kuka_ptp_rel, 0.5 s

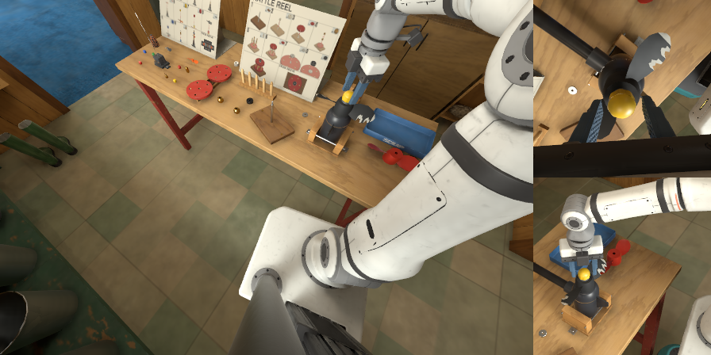R joints -13 8 104 0 69 74, 495 105 231, -1 0 -100, -87 -49 1, 48. Torso joints 393. Camera -19 172 602, 40 16 -90, 36 -93 0

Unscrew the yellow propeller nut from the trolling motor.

PTP_REL {A1 0.05, A2 0.06, A3 0.27, A4 0.00, A5 -0.35, A6 -0.06}
GRIP(8.4)
